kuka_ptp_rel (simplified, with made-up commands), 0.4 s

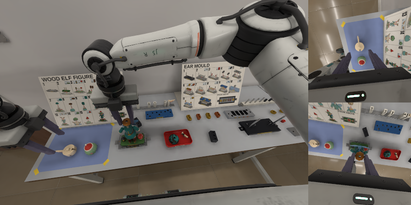R joints 107 -3 -100 87 -72 81 -96, 382 87 954, 0 -1 -100, 4 -100 1, 37. L joints 105 85 -113 120 -92 83 -53, 350 394 883, 0 -1 -100, 100 4 0, 70. Torso joints 349. Base. Head -5 48. Camera 148 -6 1316, 67 -6 -74, -9 -100 0

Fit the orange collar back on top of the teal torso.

R: PTP_REL {A1 -0.86, A2 -0.66, A3 -0.67, A4 -0.14, A5 -0.80, A6 -0.79, A7 0.46}
R: GRIP(26.8)
L: PTP_REL {A1 -4.74, A2 -0.43, A3 -2.36, A4 -1.49, A5 -3.57, A6 -6.15, A7 -0.42}
